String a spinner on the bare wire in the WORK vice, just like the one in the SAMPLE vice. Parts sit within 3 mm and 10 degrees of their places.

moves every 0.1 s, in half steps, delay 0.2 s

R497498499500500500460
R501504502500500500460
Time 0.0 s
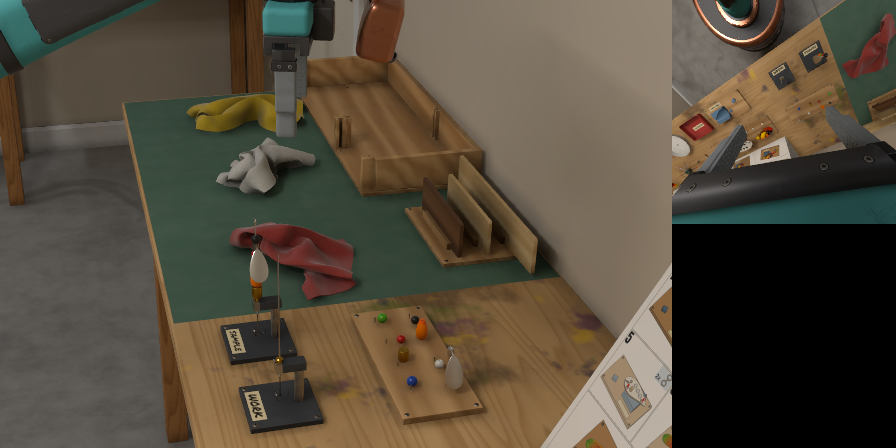C527 R488608531500600500506500600110

R508516504500500500460
R518540512500500500460
R530564519500500500460
R540588526500500500480
R549608529
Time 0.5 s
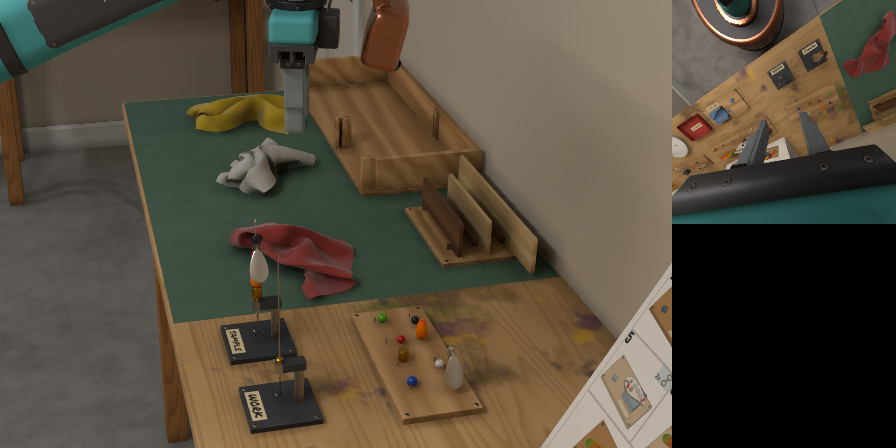C527 R490612532500600500506500600032

R554620533501498494500
R555626535500498490500
R556628537501494480500
R556630537501492473500
R558630535501490463500
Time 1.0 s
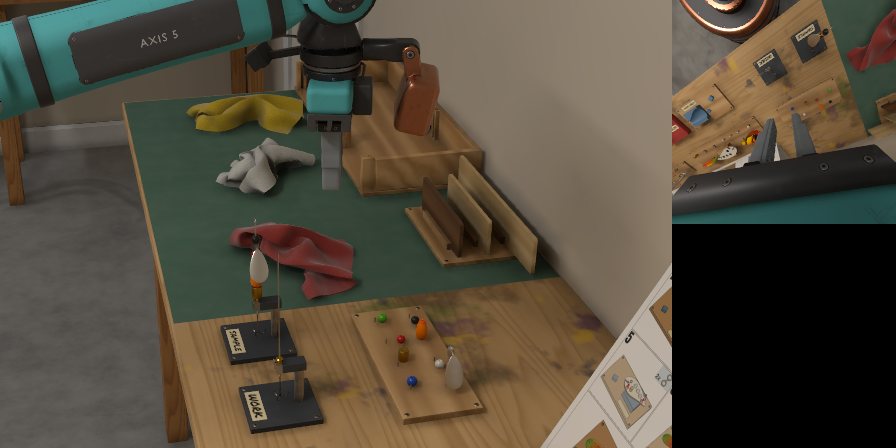C527 R500634538502600500505500600023

R560630534502488457500
R557630534502488453500
R557628534503486452500
R554628533503486452500
R553626532503486454500
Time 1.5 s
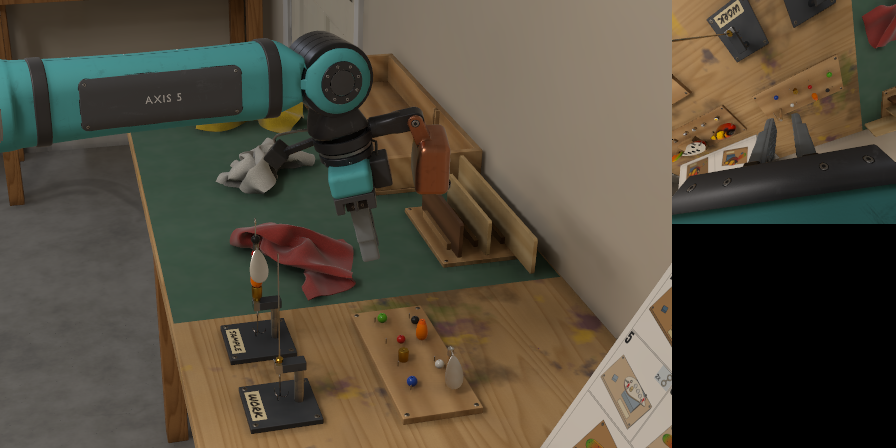C527 R513661545527596501498499600023

R547616531502488460500
R541602525502492467500
R531582520501494477500
R521562513502496484500
R510538508
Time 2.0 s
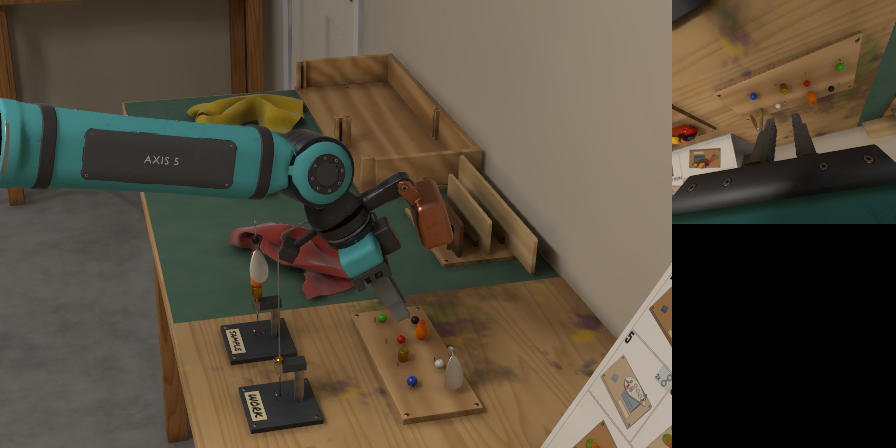C527 R523685552551586505490500600023

R504518502
hold
hold
hold
hold
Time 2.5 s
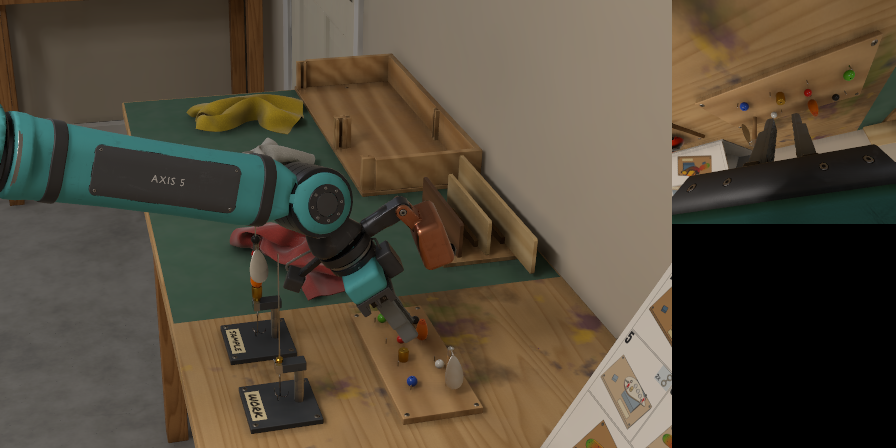C527 R525691553555583506489500599023

hold
hold
R496494498
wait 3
R499498498
R499508498
R500518500
R498530501
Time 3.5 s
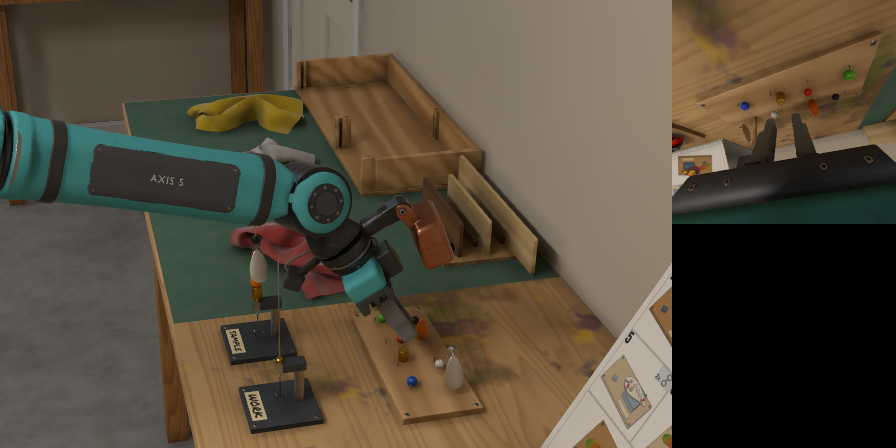C527 R525691553555583506489500599023

R498534501
R497530499
R499524498
hold
R499506498
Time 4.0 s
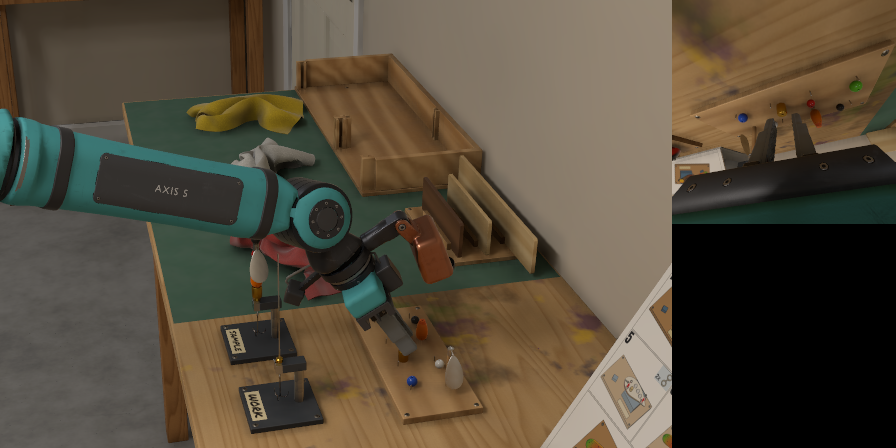C527 R525697553555583507489500599023

hold
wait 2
R497498499499500498485
hold
hold
R499496498
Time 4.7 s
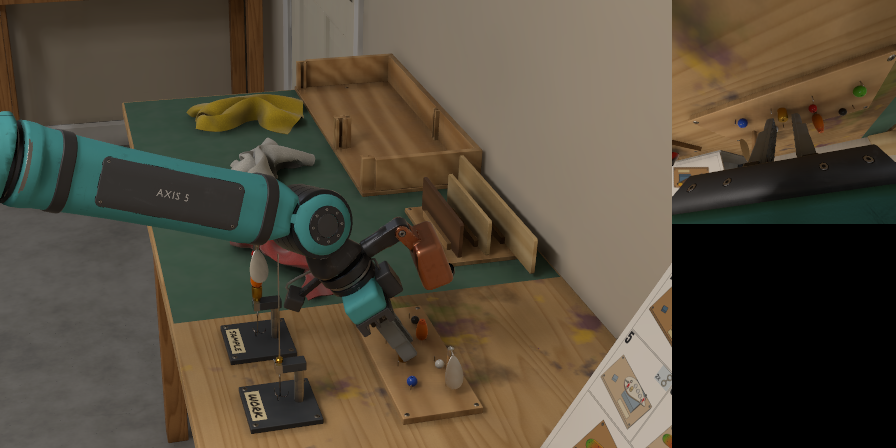C527 R525699553555583506489500599023

hold
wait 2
R497484499
R496468498
R493442497
R488420493502498499500
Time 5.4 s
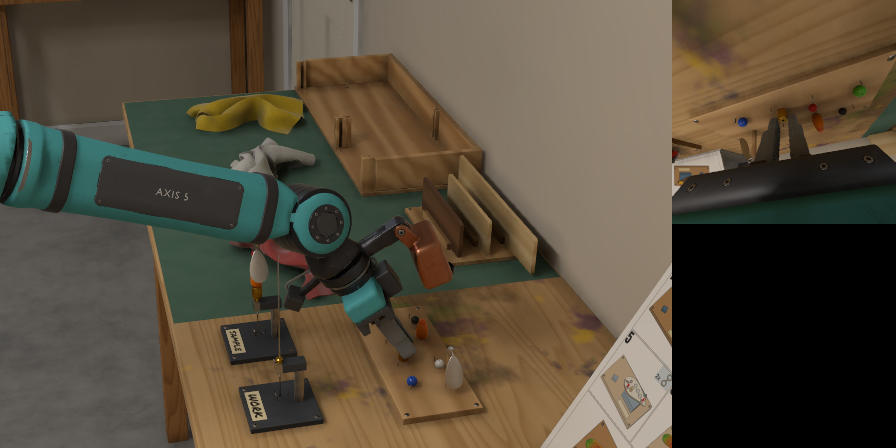C527 R525698553556583506489500599013

R475398485500496500500
R461382475500494500500
R444378468500494500500
R434380460500494500500
R424388455500492500500
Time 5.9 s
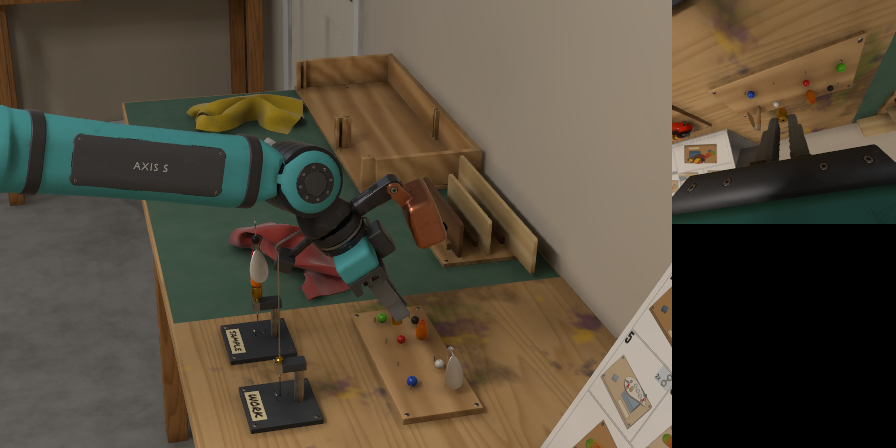C527 R521681551556583507486500599013

R419392451500492500500
R413396448500492500500
R411402447500492500500
R408410447500492500500
R408418447
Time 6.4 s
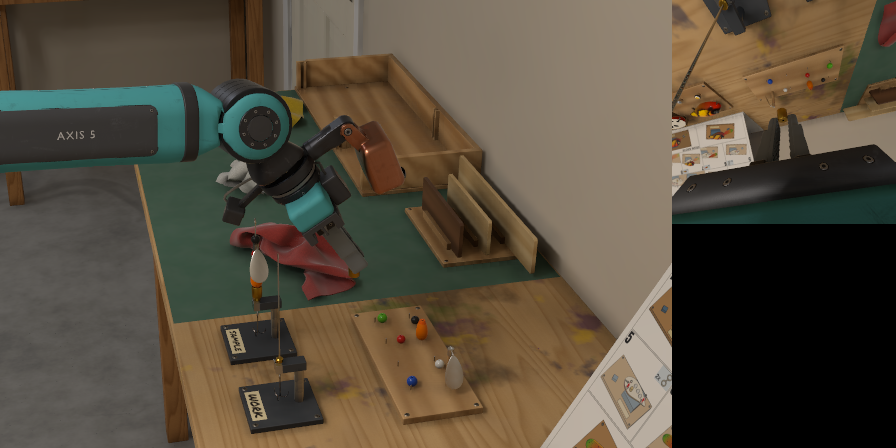C527 R506659542555583510481500598013

R413432450500496500500
R422448456500496500500
R441470467
R458488478
R477500487
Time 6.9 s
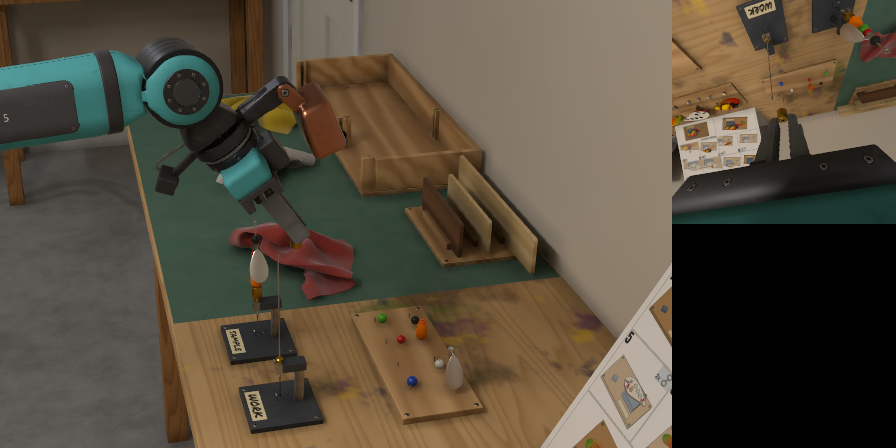C527 R489645532555582513478500597013

hold
hold
R497498499
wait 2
R497500499
R498504501
R498510501
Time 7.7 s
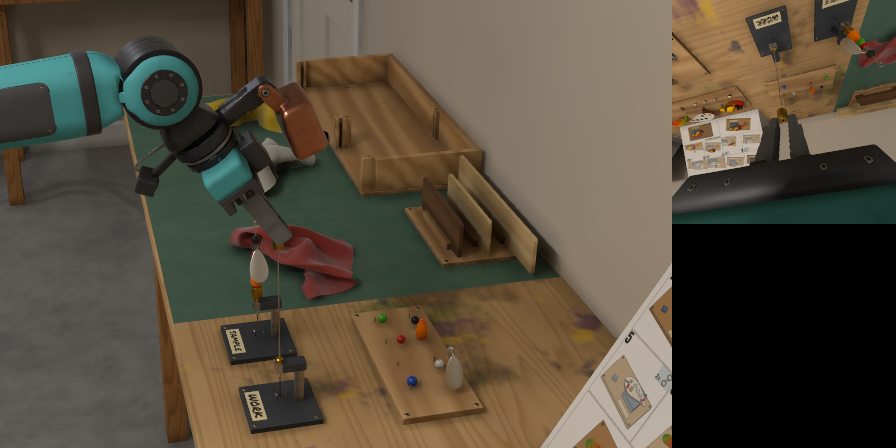C527 R485645530555583513477500597013

R498512501
R497512499
R497512499
R497510499
hold
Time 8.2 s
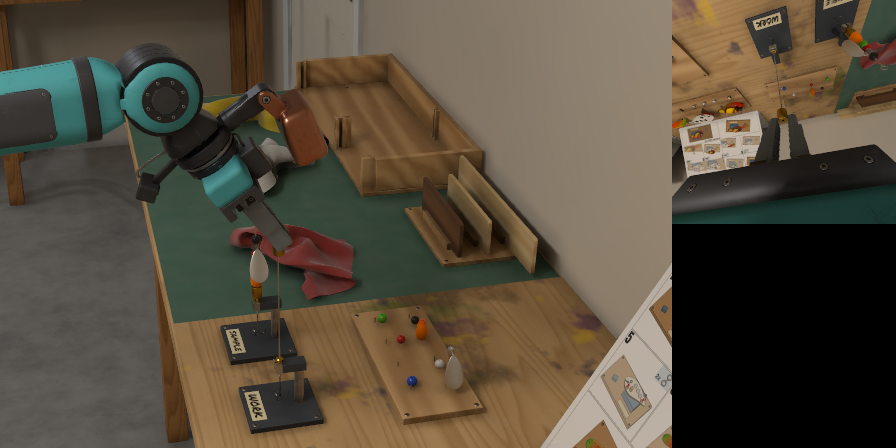C527 R486647530555583513477500597013

hold
R497500499
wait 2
R497510499
R497524499
R497548499
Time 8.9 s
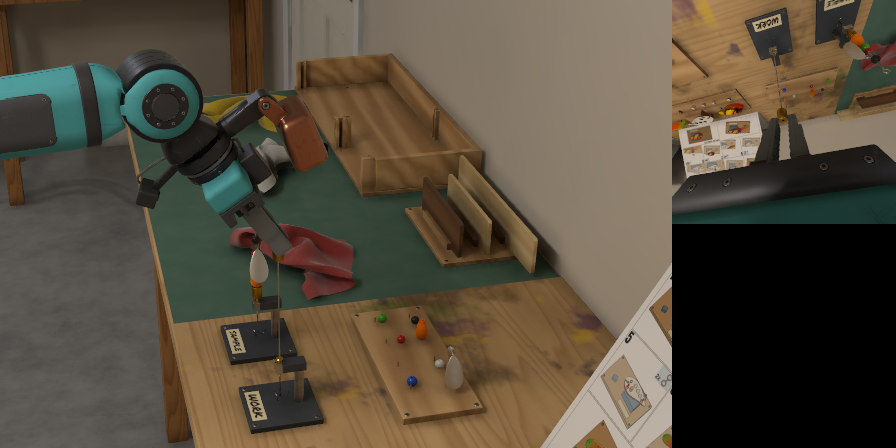C527 R485649530555583513477500597013

R497564499
R497578499
R497582499
R499584498
R497582499
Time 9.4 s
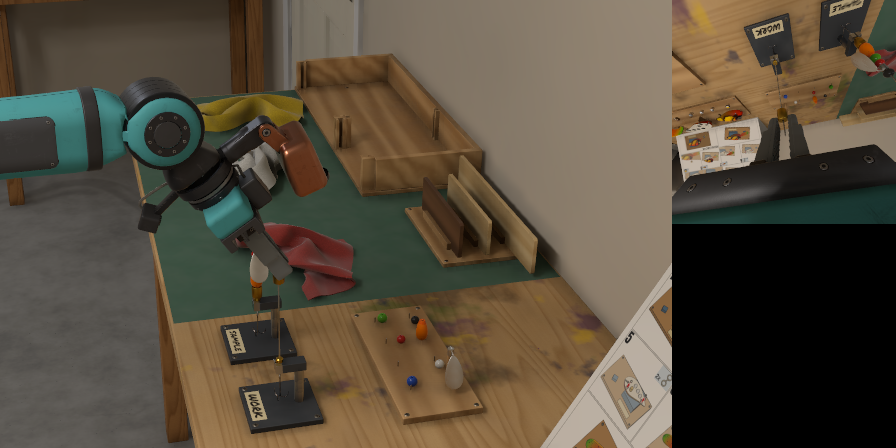C527 R485658530555583513477500597013

R497576499
R497570499
R499560498
R497550499
R497538499
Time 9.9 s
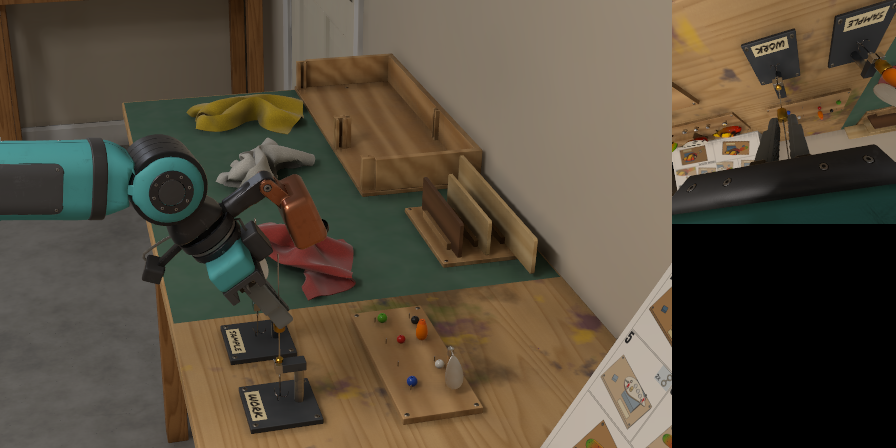C527 R486674530555583513477500597013

R497528499
hold
hold
hold
R499500498
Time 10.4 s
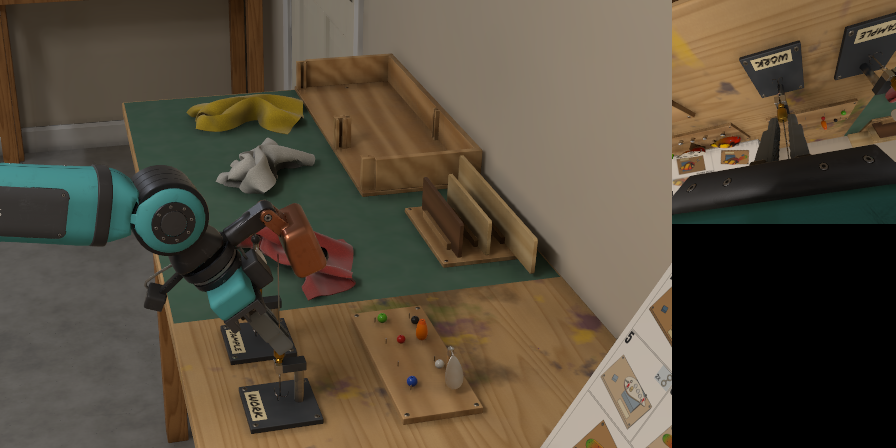C527 R485682530555583513477500597013

hold
hold
R499498498498500501512
hold
hold
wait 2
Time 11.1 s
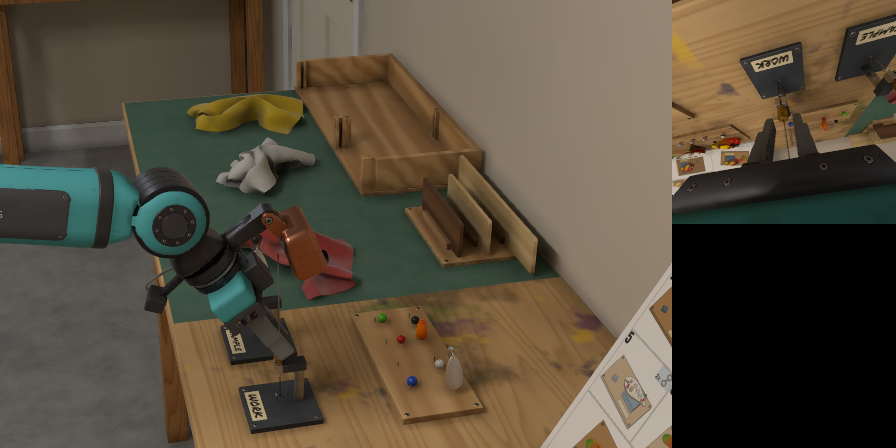C527 R486683530555583513477500597025

hold
hold
hold
R497498502
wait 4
R497486499
R497468499
R497442499
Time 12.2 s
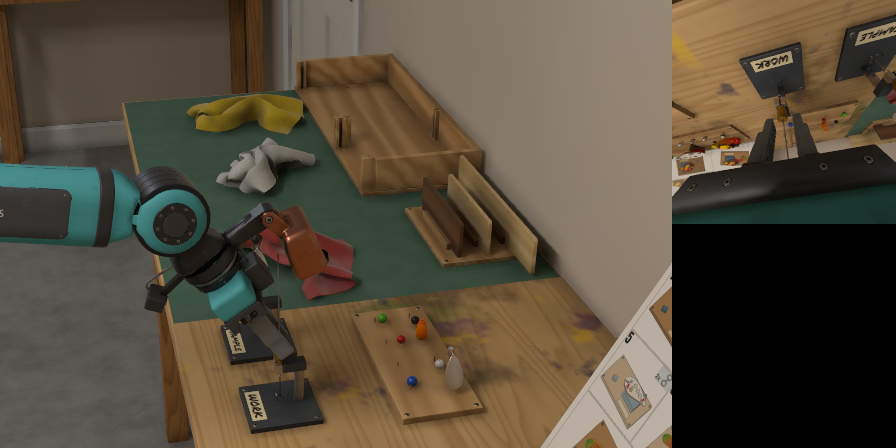C527 R485683530554583512477500597025

R498416501
R500390500
R500372500
R498362501
R499360503
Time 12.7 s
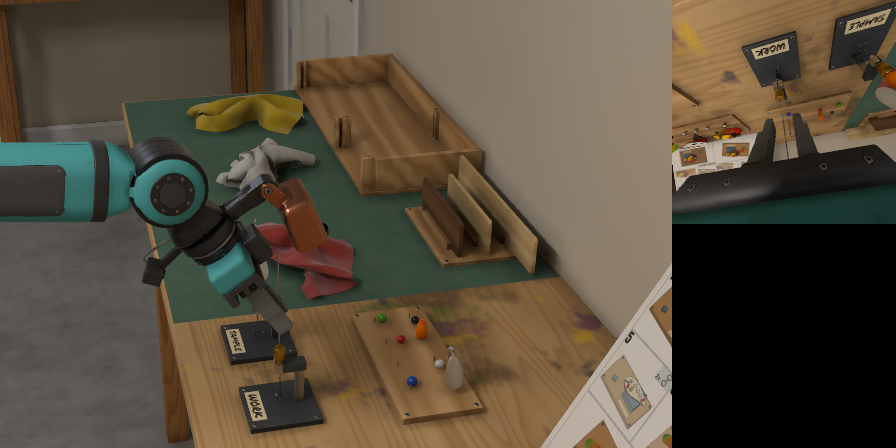C527 R485672530554583512477500597025

R508368509
R518382516
R537410530
R554442543
R573482557
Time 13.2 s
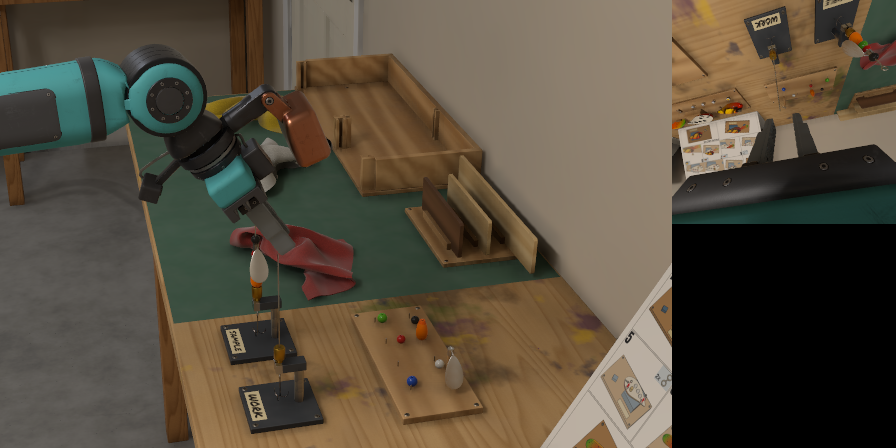C527 R487645531554583513477500597025

R585518568
R590548572
R590568572502498499500
R583580569
R581590566
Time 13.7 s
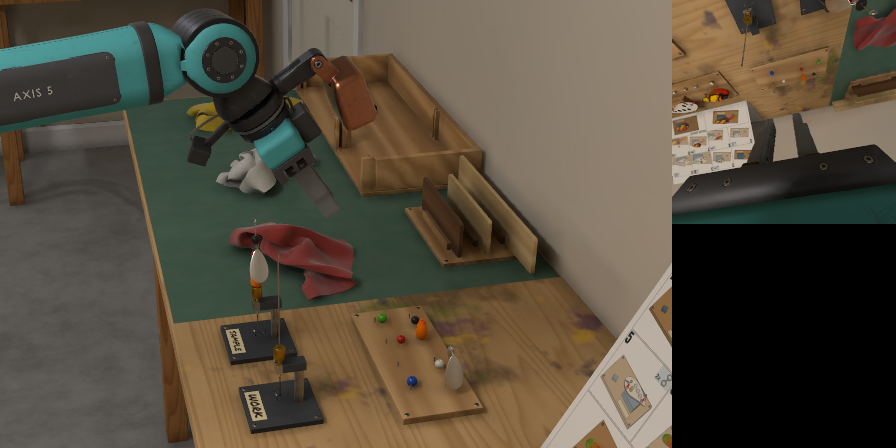C527 R501642542554583512477501597025

R576598562501496497500
R574602559
R569608555500496500500
R564610551500496500500
R558614545
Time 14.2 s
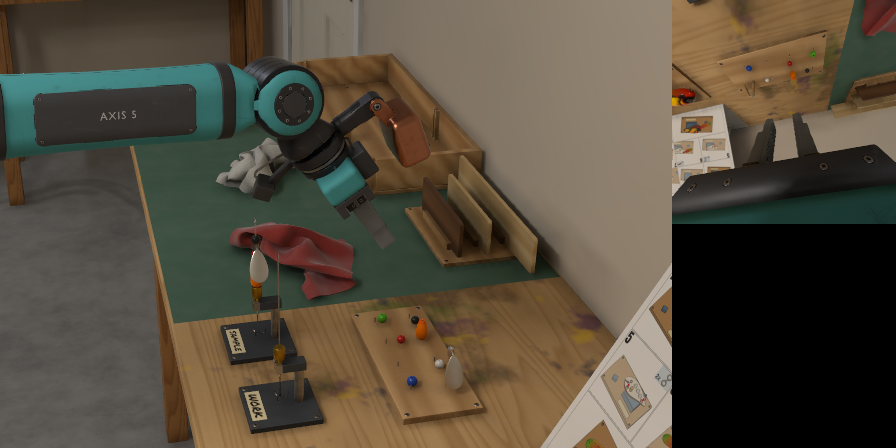C527 R517660555554583514475500597025

R549612539
R537604530502498499500
R527590522
R516570513
R509552506
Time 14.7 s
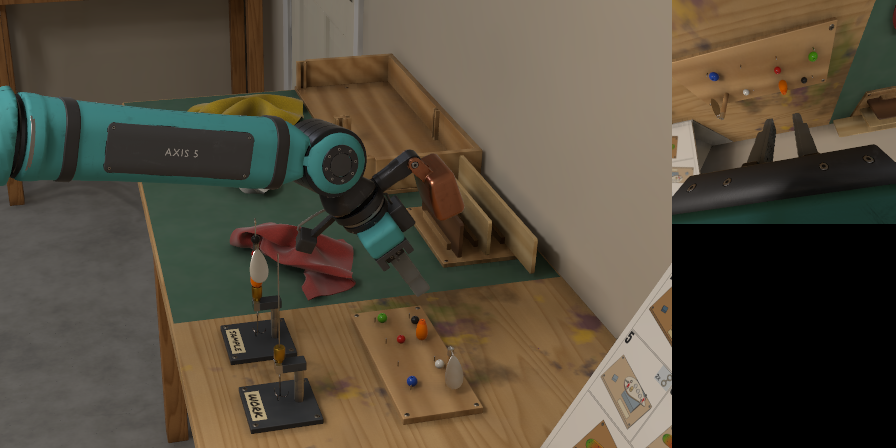C527 R529682565554583514474500597025

R502528503
R500512500
hold
hold
hold
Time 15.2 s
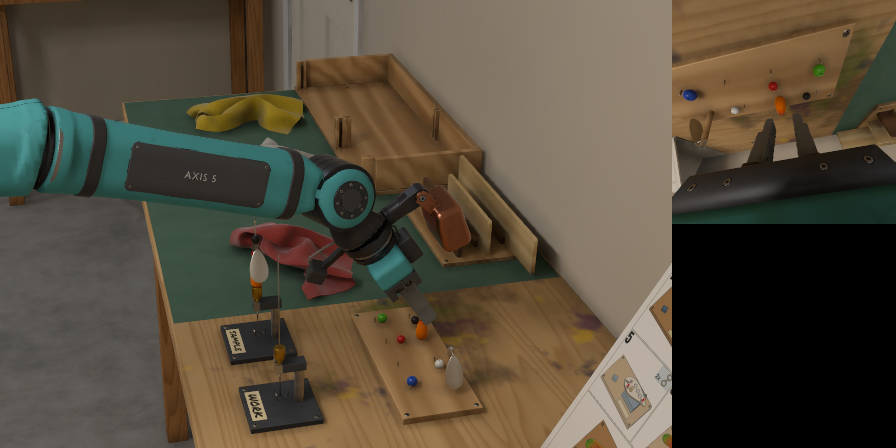C527 R532693567554583515473500596025

hold
hold
R498496497
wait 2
R499508498
R499518498
R499530498
R499532498
R499530498
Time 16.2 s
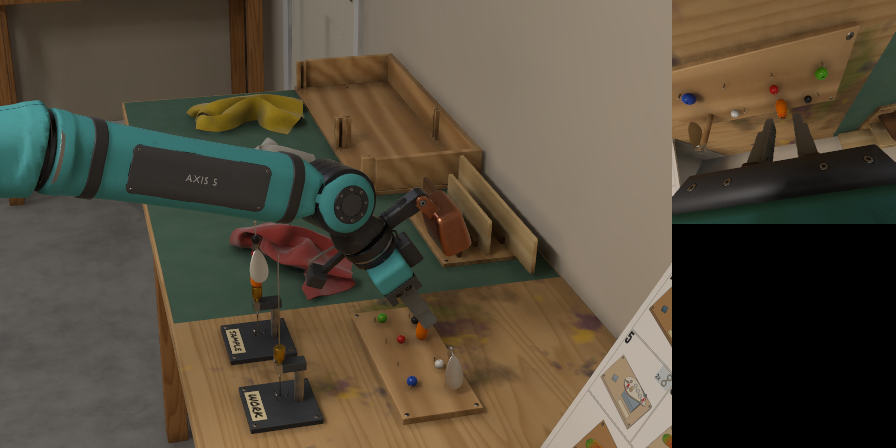C527 R532695566554583515473500596025

R498524497
R498514497
hold
hold
hold
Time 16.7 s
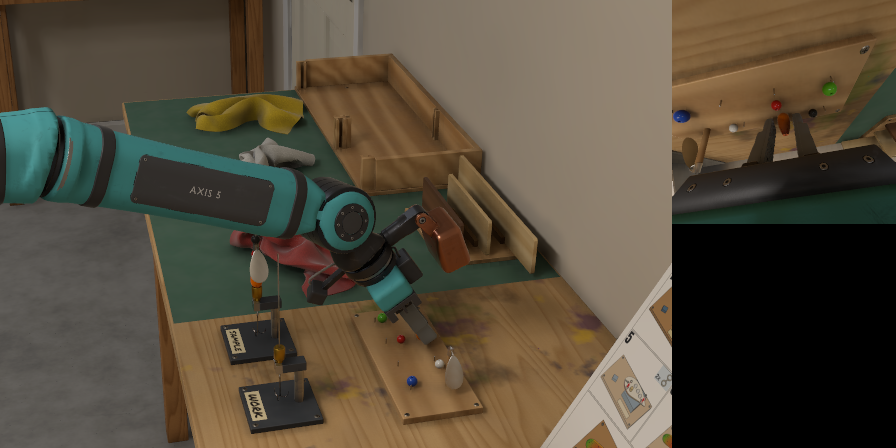C527 R532700566554583515473500596025

R499496498500500500484
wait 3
R499498498500500500493
hold
hold
R499484498
R497468499
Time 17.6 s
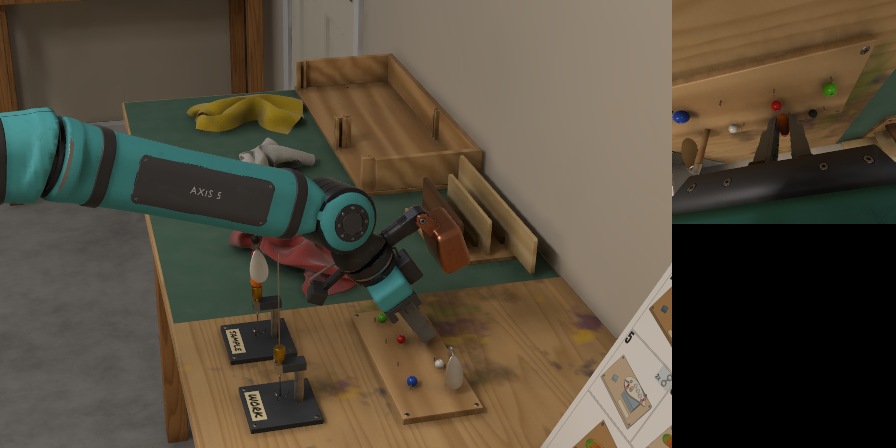C527 R532701566554583515473500596015

R496442498
R491422494
R479408483
R461400468
R442398455
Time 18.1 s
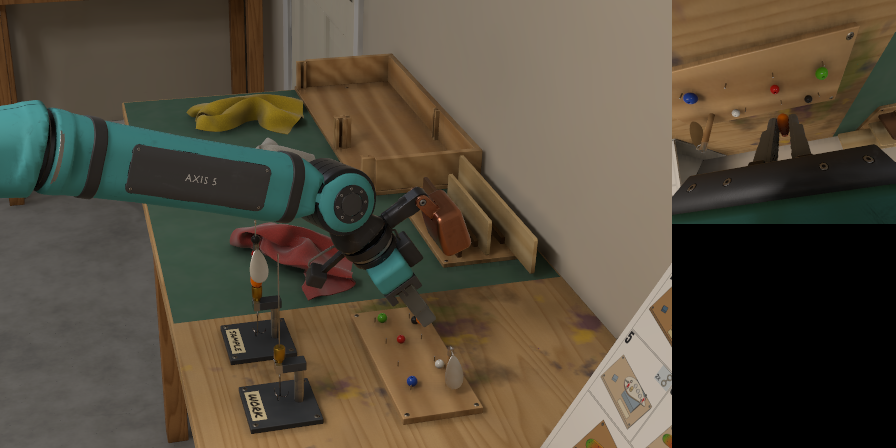C527 R531692566554583515473500596015

R428398445
R420400439
R414404435
R412408432
R409412431
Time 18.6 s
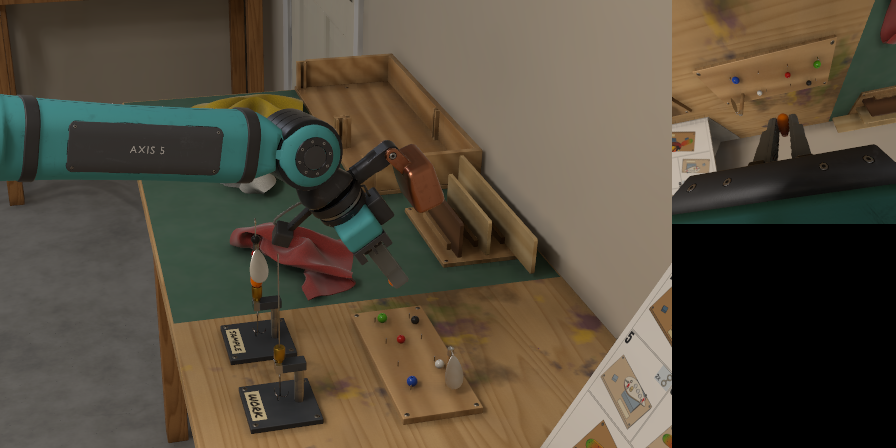C527 R519673557554583515473500596015

R408416429
R407420428
R407424428
R408430429
R417442435
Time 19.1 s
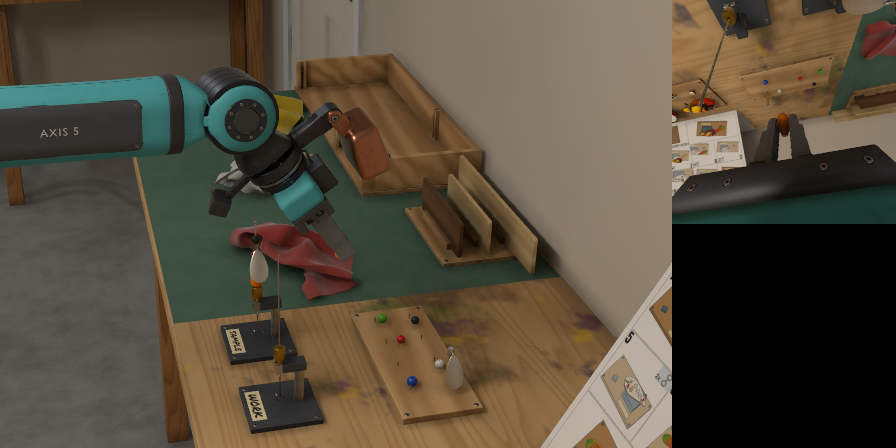C527 R502656543554583515473500596015

R427454446
R445474458
R460490469
hold
R487500492
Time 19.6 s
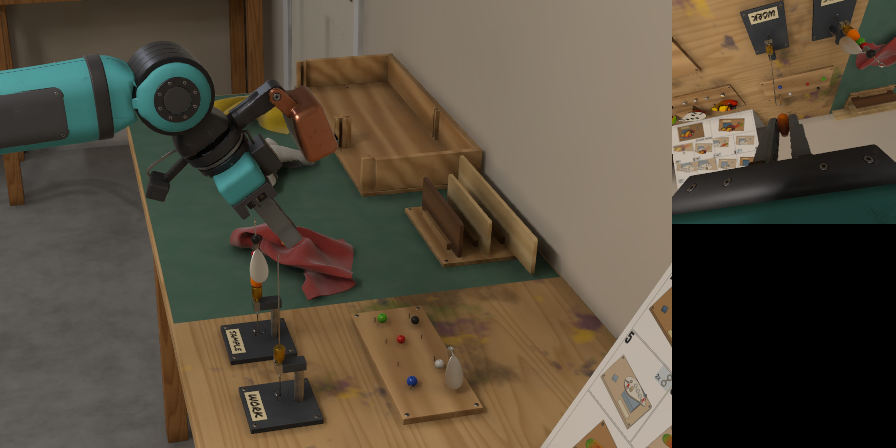C527 R487647531554583515473500596015

hold
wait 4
R497498502
hold
hold
hold
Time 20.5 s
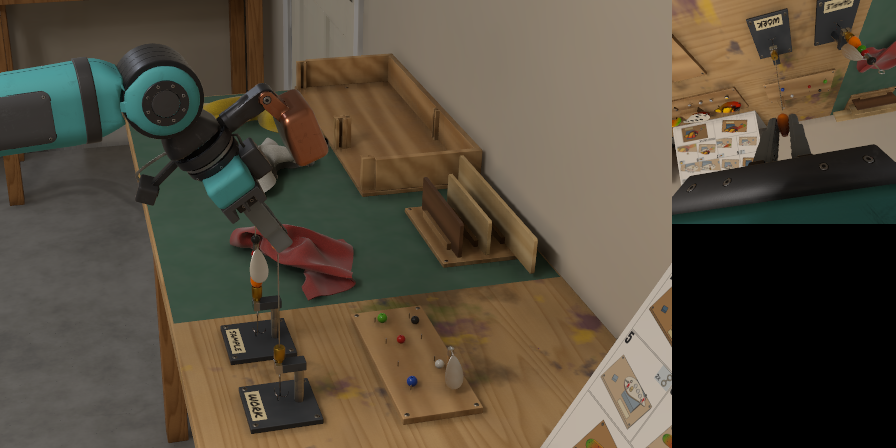C527 R485647530554583515473500596015

hold
R497500499
R498504501
R498508501
R498512501
R497512499
R497512499
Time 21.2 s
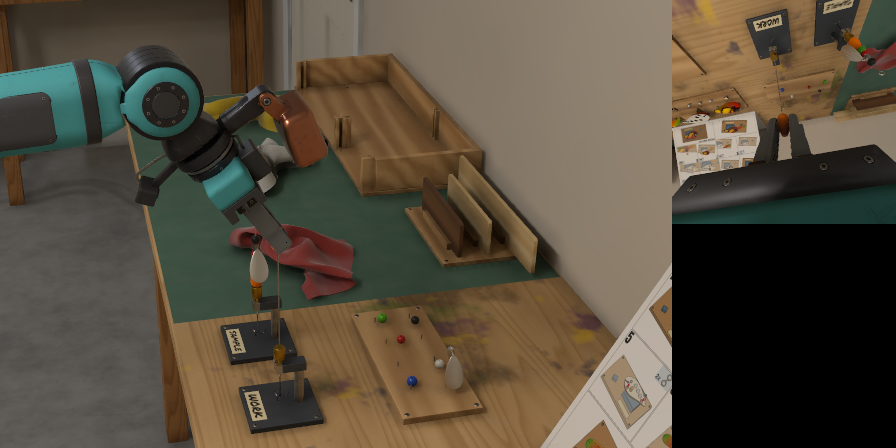C527 R485648530554583515473500596015

R497508499
hold
hold
hold
R497514499
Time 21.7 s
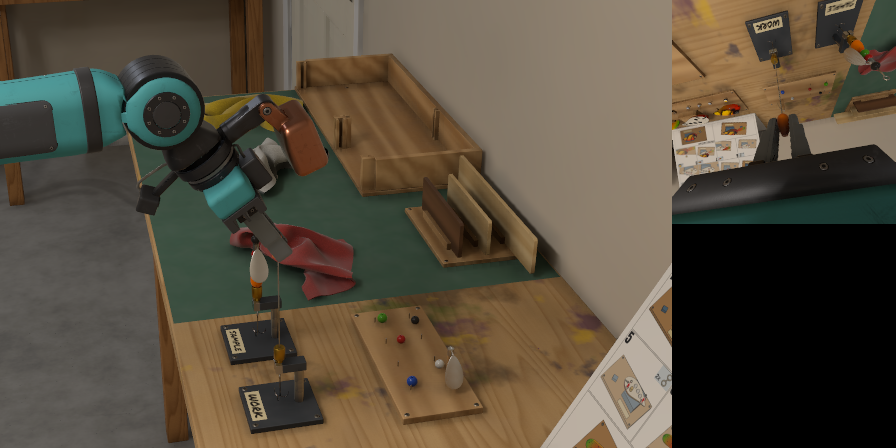C527 R485650530554583515473500596015

R497530499
R497554499
R497570499
R498582501
R497588499
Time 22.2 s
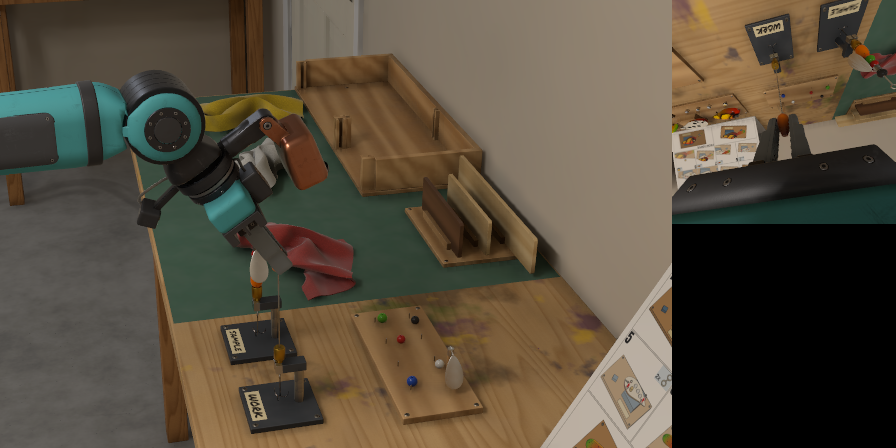C527 R485656530554583515473500596015

R497584499
R497578499
R497566499
R497556499
R497544499
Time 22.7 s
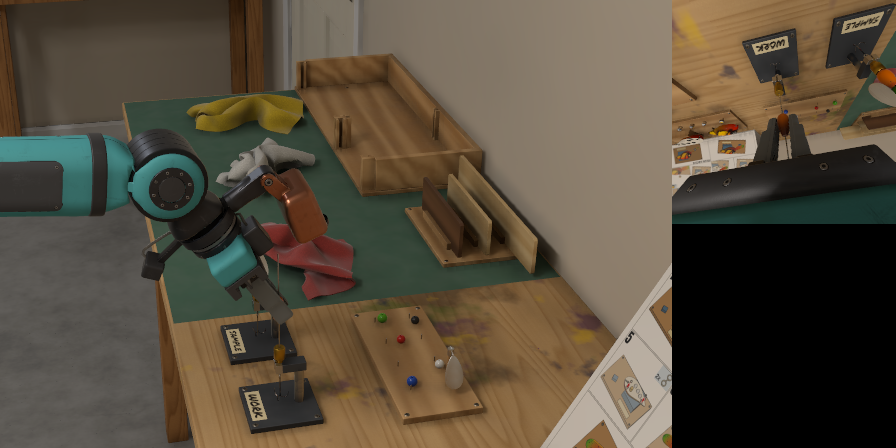C527 R485672530554583515473500596015

R497530499
R497518499
hold
hold
hold
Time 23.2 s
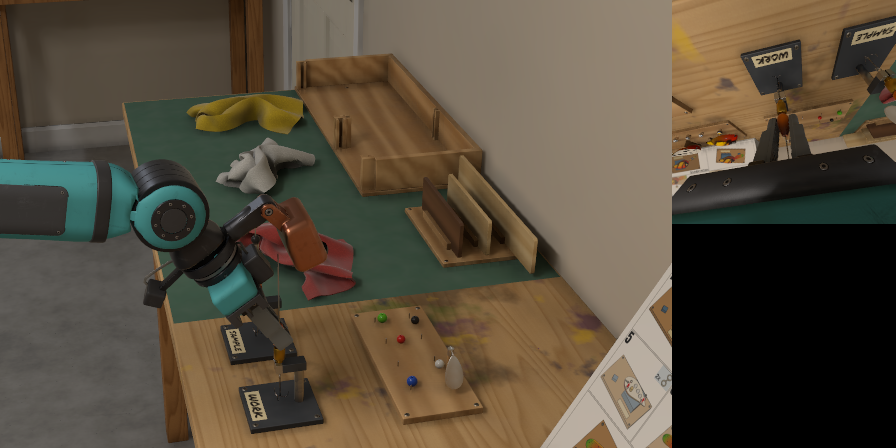C527 R485680530554583515473500596015

R498498501
hold
hold
R497498499500500500510
R497498499500500500508
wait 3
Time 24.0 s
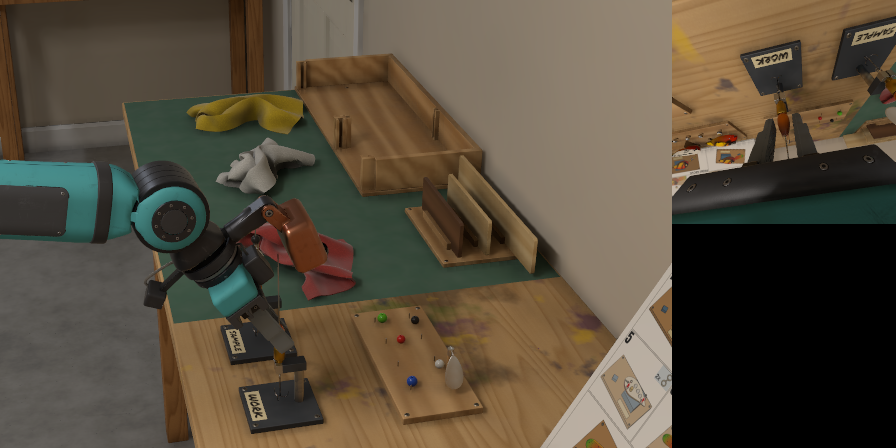C527 R485680530554583515473500596024

hold
R498484501
R498466501
R498438501
R497414499
R497388499
R497370499
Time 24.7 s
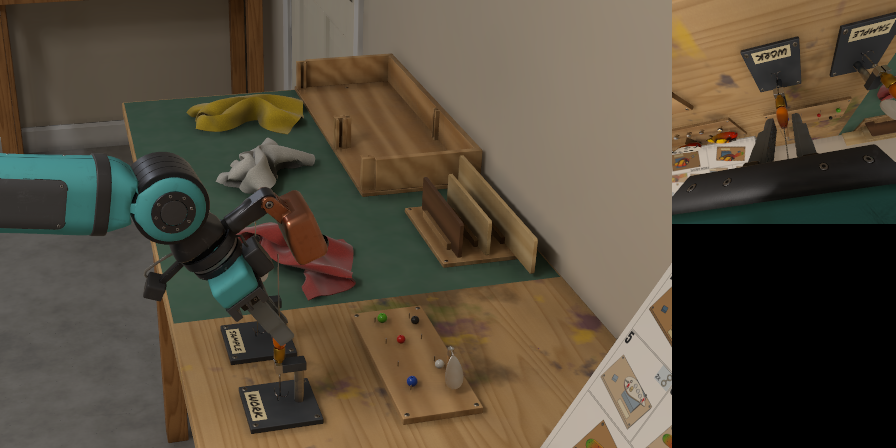C527 R485677530554583515473500596023

R498358501
R501356504
R506364513
R515378521
R525408536
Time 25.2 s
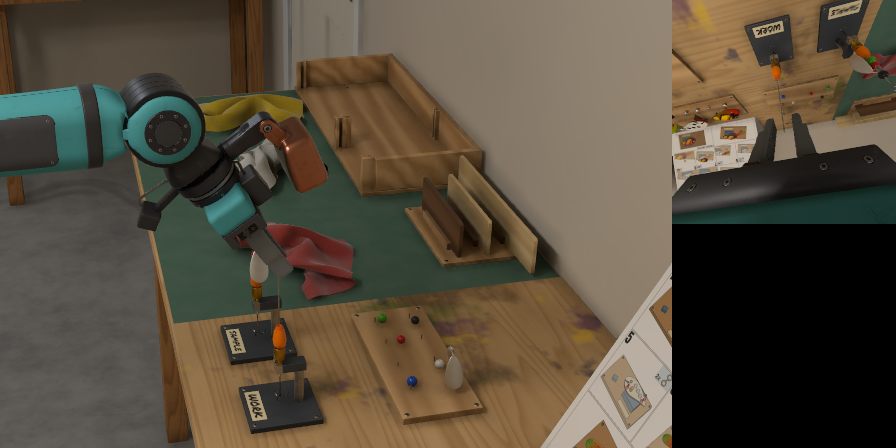C527 R485652530554583515473500596023

R535440551
R546484568500498500500
R554524579500496500500
R559558586500488500500
R559582586498482501500
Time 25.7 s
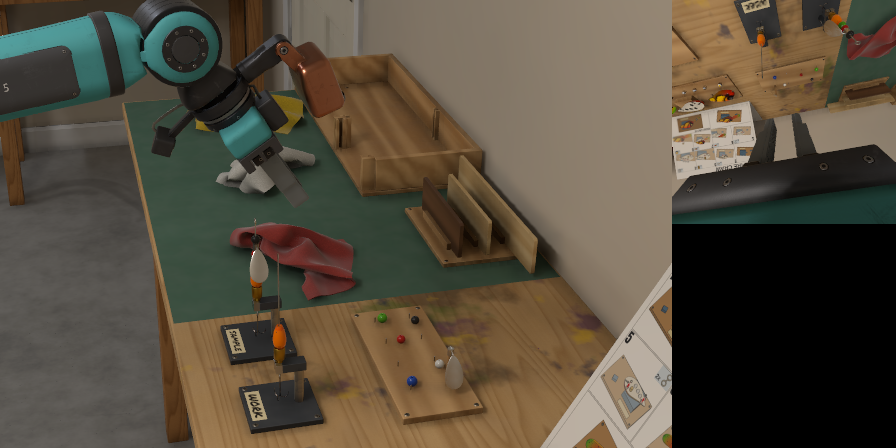C527 R491635538554583515473500596023

R556596585498474501500
R552606580499470503500
R550610577499466503500
R550614573499466503500
R547616569498464504500
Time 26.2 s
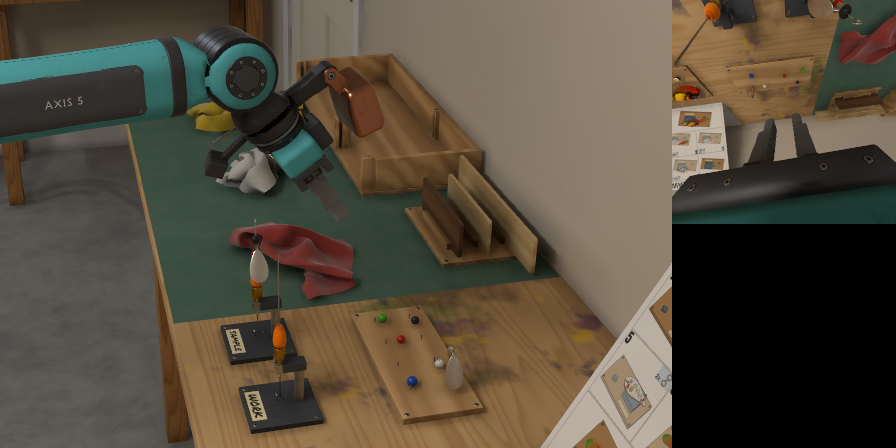C527 R502650555551584520461501592023

R545618566498464504500
R543618563499466506500
R539616561501468504500
R533604552499474503500
R526590542499480503500
